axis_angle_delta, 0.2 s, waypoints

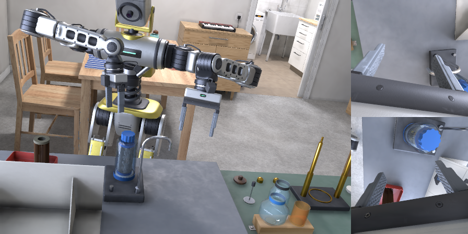R 361 39 282, 15 14 -98, 73 65 21, 86. L 500 341 318, 34 -1 -94, 0 -100 1, 83. Base. Camera 1534 371 796, -91 -9 -40, -16 98 14

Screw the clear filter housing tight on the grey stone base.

right position: -1.6 -2.8 1.2; rotation: 0.31 -0.58 0.75 7.3; gripper: 9.0
left position: 0.0 0.0 0.0; rotation: 0.91 -0.15 0.39 0.1
base: 0.0 0.0 0.0
